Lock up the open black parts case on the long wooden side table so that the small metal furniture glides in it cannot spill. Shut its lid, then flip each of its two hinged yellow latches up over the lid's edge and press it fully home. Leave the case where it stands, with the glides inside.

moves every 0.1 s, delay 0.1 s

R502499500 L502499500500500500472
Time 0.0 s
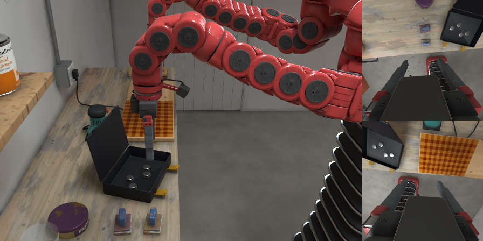C529 R479627561500600500498500600080e528566568 L482628433500600500498500600080e530566427

L497500507503495502500
L489503517507488505500
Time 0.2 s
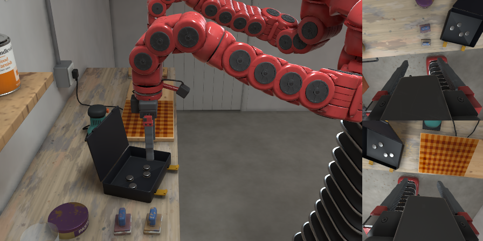C529 R479627561500600500498500600080e528566568 L482628433500600500498500600080e530566427

L482506527511481508500
L477509534513476510500
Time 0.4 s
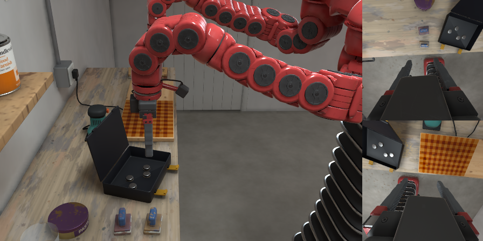C529 R479627561500600500498500600080e528566568 L479628435497600504491496600053e530567427

L474511540515474511500
L471510545515473512500
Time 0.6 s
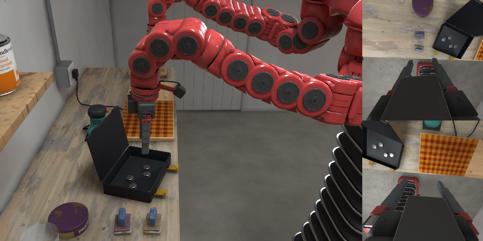C529 R479627561500600500498500600080e528566568 L476629439493599508482491598052e530570427

L468511550516472513500
L465511553517471513500
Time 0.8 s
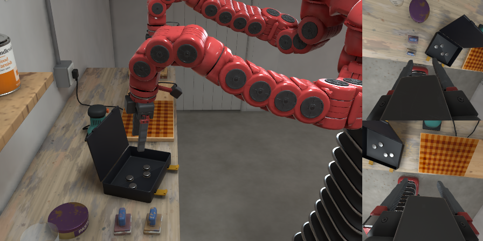C529 R479627561500600500498500600080e528566568 L470632448483597516466479592052e530575428

L464512555517470513500
L462512556518470514500e502539531
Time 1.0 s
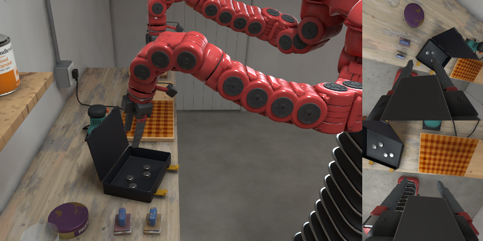C529 R479627561500600500498500600080e528566568 L465634456474594520453469583052e530579431

L462510554517470514500e501548543
L463510552517471514500e502555552
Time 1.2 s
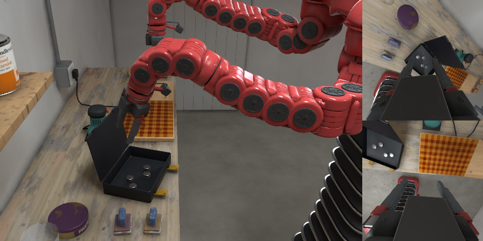C529 R479627561500600500498500600080e528566568 L460636462467592523445462575052e530584435

L465510547517471514500e503556557
L468513540516471513500e505553558
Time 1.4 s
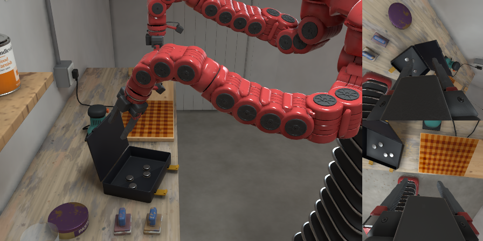C529 R479627561500600500498500600080e528566568 L452637473454585525437449558052e530592443

L470514533515472512500e507547553
L472514526514473512500
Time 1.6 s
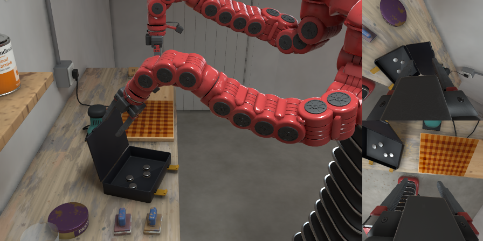C529 R479627561500600500498500600080e528566568 L446639479445580524432440543052e530600452

L480513519511478510500
L488508510507486507500
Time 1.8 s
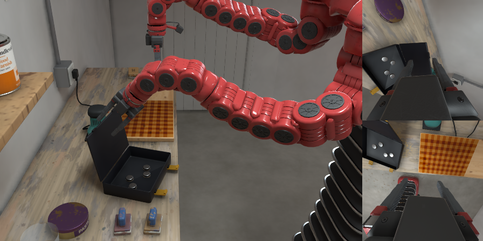C529 R479627561500600500498500600080e528566568 L442642483437575522431434528052e531607459

L495503504
hold
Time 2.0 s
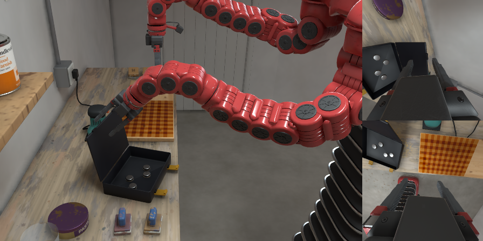C529 R479628561500600500498500600080e528566568 L440643485433572520431430521052e532611464

hold
hold
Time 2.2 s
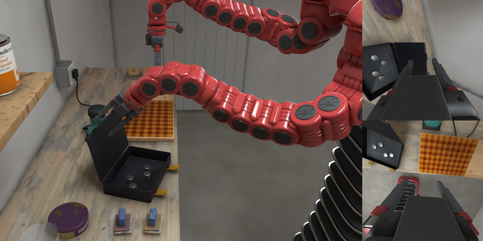C529 R479627561500600500498500600080e528566568 L439643485432571519432430520052e532612465

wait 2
L502499499
L503498499
hold
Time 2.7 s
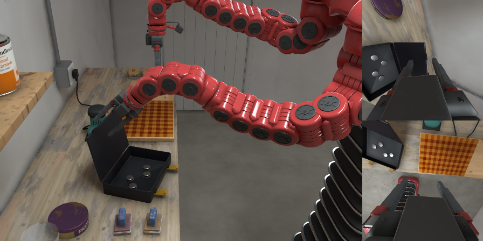C529 R479627561500600500498500600080e528566568 L439643485432571519432429519052e533612465

hold
L502499499
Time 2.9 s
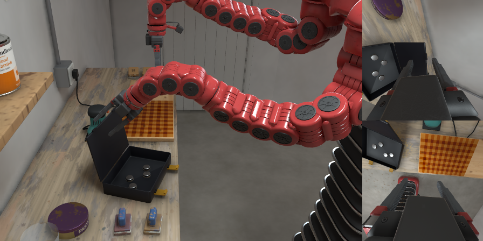C529 R479627561500600500498500600080e528566568 L440643485432571519432429519052e533612465

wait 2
L490510503
L479521506
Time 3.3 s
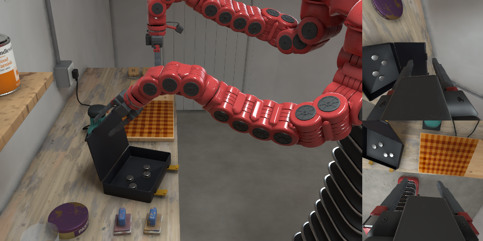C529 R479627561500600500498500600080e528566568 L440643485432571519432429519052e533612465

L475526507
L478523505501500501488
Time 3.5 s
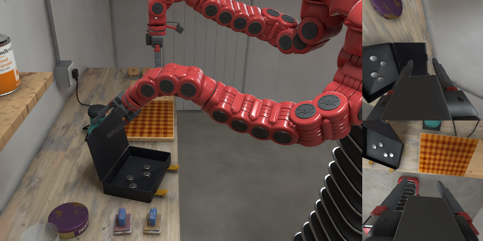C529 R480627561500600500498500600080e528566568 L437646486432571519432430520052e531612464

L490514501
L503505499501500502480
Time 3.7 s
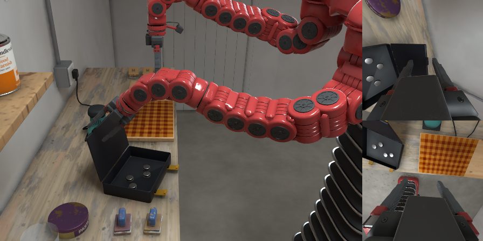C529 R479628561500600500498500600080e528566568 L434650487433571519431430520052e527611462

L517498496
L527496493501501502500e524519507
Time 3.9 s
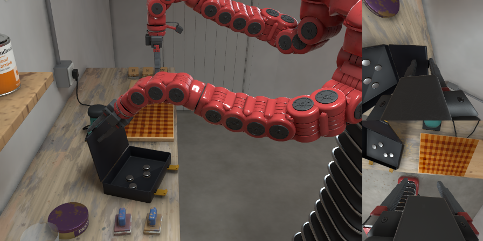C529 R479628561500600500498500600080e528566568 L432652487432571519432429519032e527612462

R501499499 L535496490501501502500e533523517
L542498487501500502500e540522526
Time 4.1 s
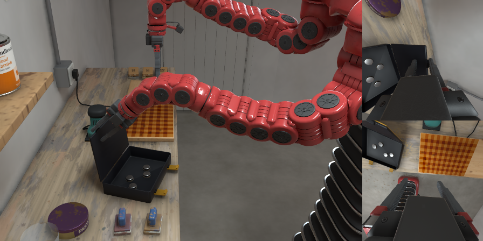C529 R479627561500600500498500600080e528566568 L435651486431570520433428519032e531615463

L546504485501499502503e543522535
Re498499499 L549511484501499502500e542524538
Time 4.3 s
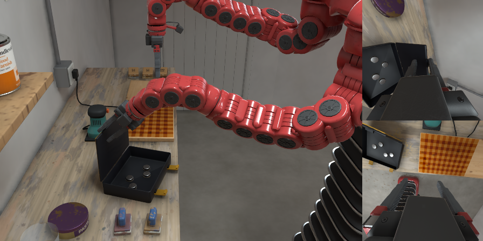C529 R479628561500600500498500600080e528566568 L441651485430568521434427519032e537619467

R502498500 L551521483501499502500
Re498498499 L553531482e538541527
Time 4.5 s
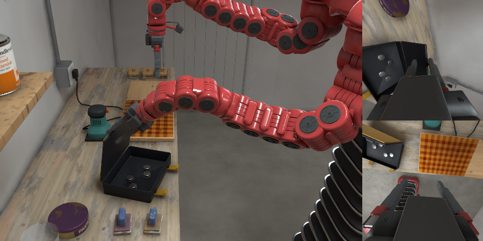C529 R479627561500600500498500600080e528566568 L449652483429567521436426518035e544623474

L551541483499499501500e538547517
L546548486499499501500
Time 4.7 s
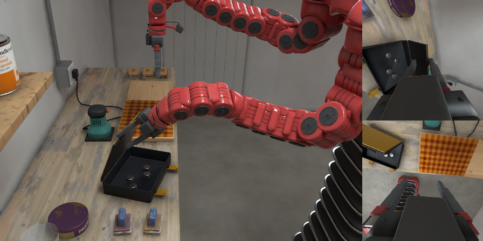C529 R480627561500600500498500600080e527565568 L457655480427565522438424517036e552627480

L539548488499500502500
L535547490
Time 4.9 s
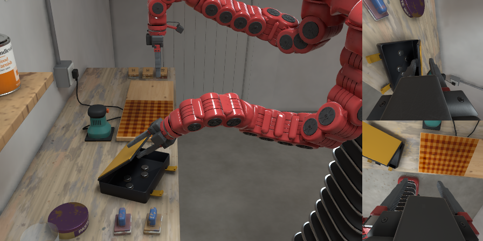C529 R479627561500600500498500600080e527565568 L465663477427565522438424517035e558636481

L530544492499500502500
R502498499 L524540494
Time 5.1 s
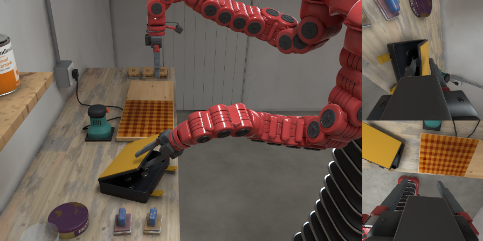C529 R479628561500600500498500600080e527566568 L469669476426564522439423517035e564642482

R501499499 L517532494500499502500
L513528495501500502500
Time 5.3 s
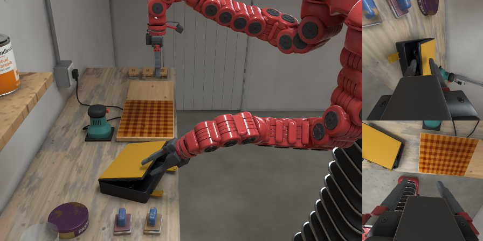C529 R480627561500600500498500600080e528566568 L474677475425563522440422517035e569646483

L510521496
L507516497
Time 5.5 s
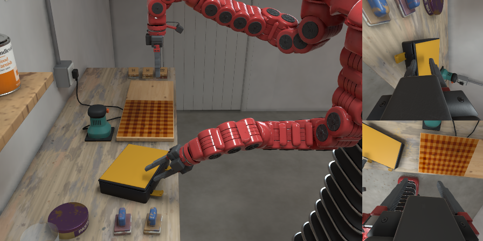C529 R479627561500600500498500600080e527565568 L477682475425562522440422517035e572649482

L505511498
L503507499
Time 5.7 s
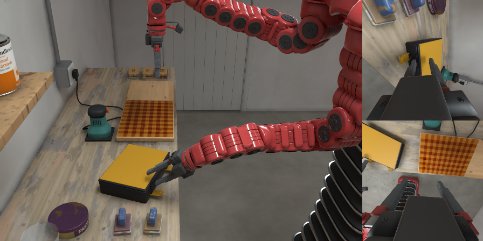C529 R479627561500600500498500600080e527565568 L478685474424561522441421517035e573651482

R502499500 L502505499
L501504500
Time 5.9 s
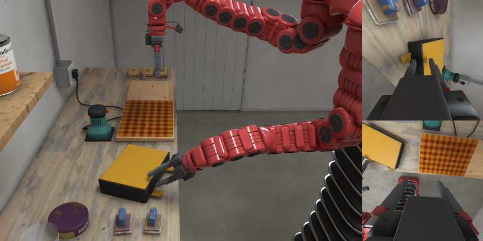C529 R479627561500600500498500600080e527565568 L478687474424561522441421517035e574652482

L501503500
L501502500
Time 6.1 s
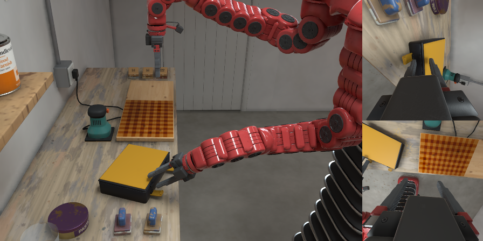C529 R479627561500600500498500600080e527566568 L478688474424561522441421517035e574652482

L501502500
L501503500
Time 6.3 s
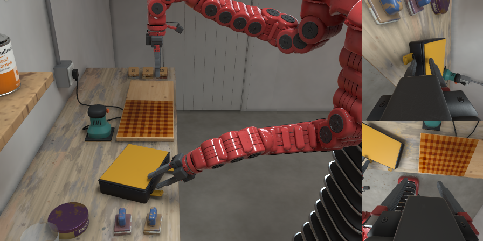C529 R479627561500600500498500600080e528566568 L478688474424561522441421517035e574653482

L506499498500500499500
L512493496499500498512
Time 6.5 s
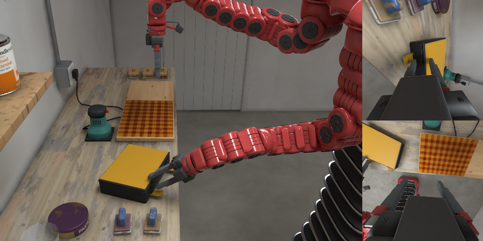C529 R479627561500600500498500600080e528566568 L478689474424561522441421517035e574653481

L516487495499500496500
L517486495498500494536
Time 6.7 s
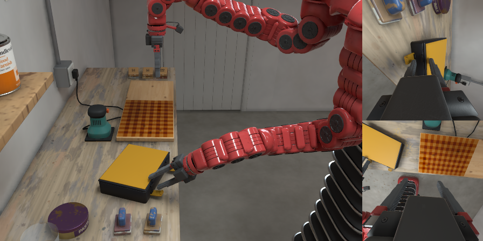C529 R479627561500600500498500600080e528566568 L479688473425562522440422517037e575653482

L517495493497499491500
L518509494496499488500
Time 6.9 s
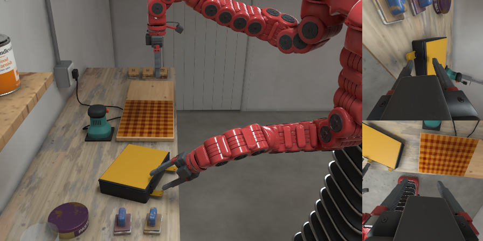C529 R479627561500600500498500600080e528566568 L482686473426564521438423517061e576651482

L514514495497499489500
L509511496498500493500
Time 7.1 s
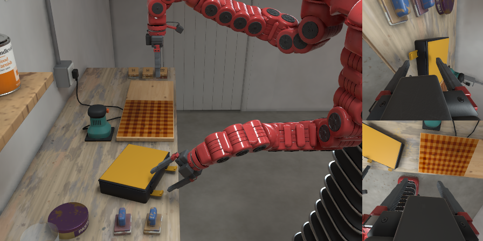C529 R479627561500600500498500600080e528566568 L485687472430569520434427519073e575650483

hold
hold
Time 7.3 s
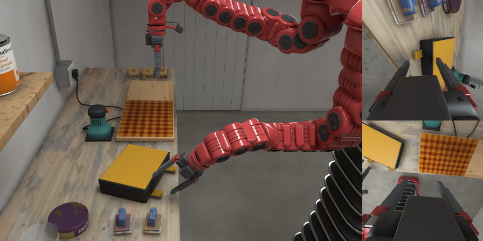C529 R479627561500600500498500600080e528566568 L486689472434572519430431519073e574650483

L502499499
hold
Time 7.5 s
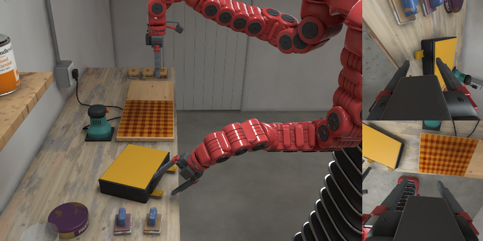C529 R479627561500600500498500600080e528566568 L487690471434573519430432520073e574650482

hold
L496499498500503500500
L490499496500506500500
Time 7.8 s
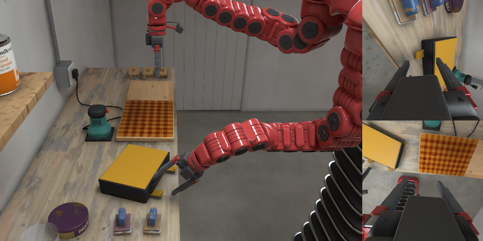C529 R479627561500600500498500600080e528566568 L487690471434573519430432520073e574650482

L485502497500506500500
L483507500
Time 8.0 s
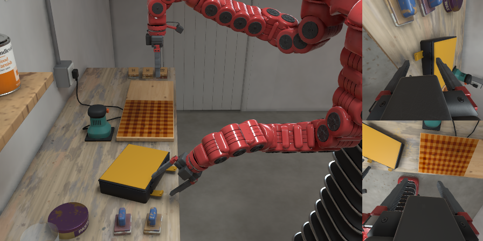C529 R479627561500600500498500600080e528566568 L485690471435573521430432522073e573650481

L486510502
L491510502500501500497
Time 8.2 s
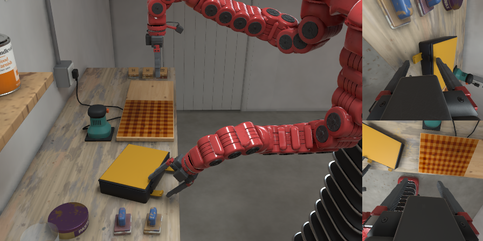C529 R479627561500600500498500600080e528566568 L482692471436573522431432524073e570650479

L495509502
L498507501500500500491
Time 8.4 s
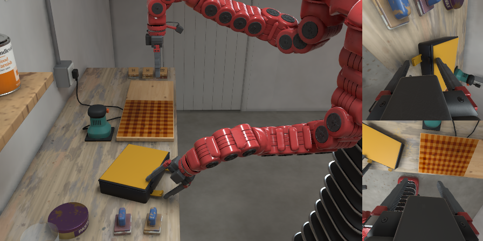C529 R479627561500600500498500600080e528566568 L480693471436574522431432524073e569651478

L500506499499500497500
L501505499497500492490
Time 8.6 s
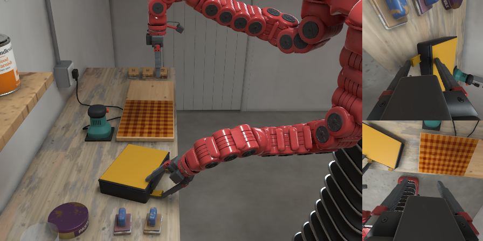C529 R480627561500600500498500600080e528566568 L480693472435572523432431524066e568651478

L500503500495500487491
L501503500494500482490
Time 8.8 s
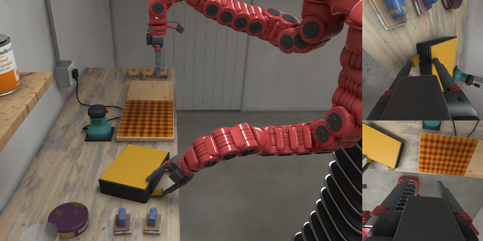C529 R480627561500600500498500600080e527566568 L479692472437574522430433525059e567651477

L500502500493500480489
L498501501492500479490
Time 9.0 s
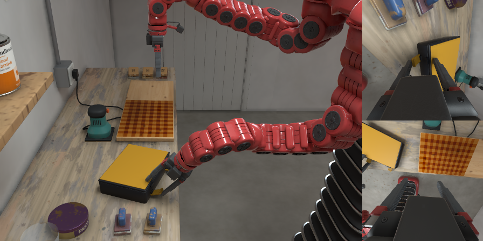C529 R480627561500600500498500600080e527566568 L480692472443580520425440526059e564648477

L498500501493500480480
L498502501493500482478
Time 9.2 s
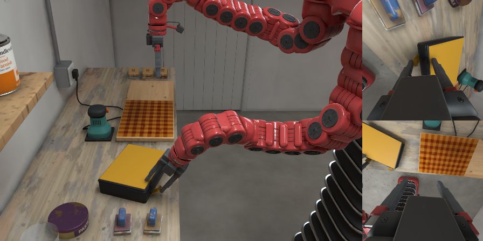C529 R480627561500600500498500600080e527565568 L479691472450585518420447528050e558645476

R500499499 L497503500495500486500
L500506499497500490487
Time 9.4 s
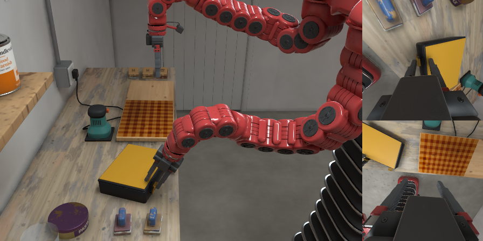C529 R479627561500600500498500600080e527566568 L477689473459590514415456530031e553641475

L499506500
L499507500499500497495
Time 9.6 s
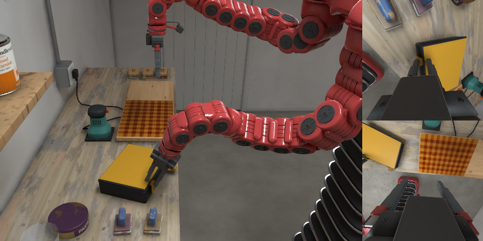C529 R480627561500600500498500600080e527566568 L477688473462592513414460530022e549638474

R500499498 L498507501500500501500
L497507501502500505500
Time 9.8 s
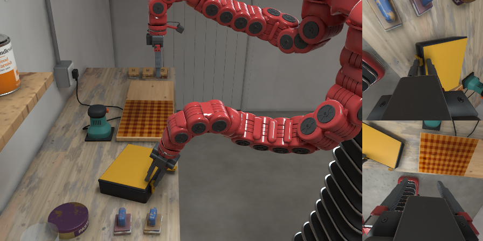C529 R480627561500600500498500600080e527566568 L477688473463592513413460530022e548638474

L498507501502500506500
L499507500502500504506
